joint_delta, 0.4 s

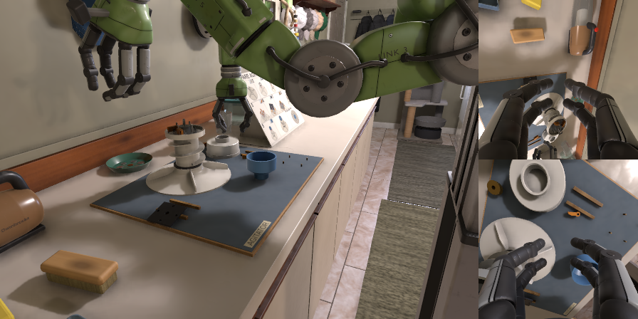R joints -6 -16 82 43 126 140 -77, 503 -153 1051, 0 0 -100, -87 -48 0, 39, tips 18 -28 147, 18 27 147, -18 28 146, -18 -28 146. L joints 17 -33 96 75 130 145 -70, 491 288 1233, 47 0 -88, 88 0 47, 16, tips 19 16 146, 18 -16 146, -18 -16 146, -18 16 146. Torso joints 847. Base. Camera 50 659 1299, 44 -82 -36, -89 -46 -3

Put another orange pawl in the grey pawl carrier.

R567459421577550425595501t500500500i500500500m500500500r500500500 L500501499500500499501501t500499500i500500500m500500500r500500500 B500500500
